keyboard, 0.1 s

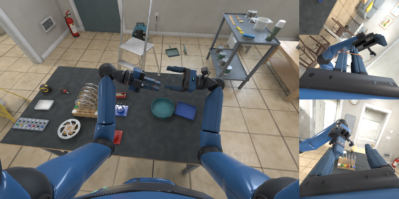R 86 431 442, -99 -11 11, 14 -40 91, 80. L 33 458 414, 94 34 -3, 33 -85 42, 16. Base. Camera 1642, 0 81 59, 100 0 0

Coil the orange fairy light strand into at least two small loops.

R> a1 f3 s3 i4 e1 j1
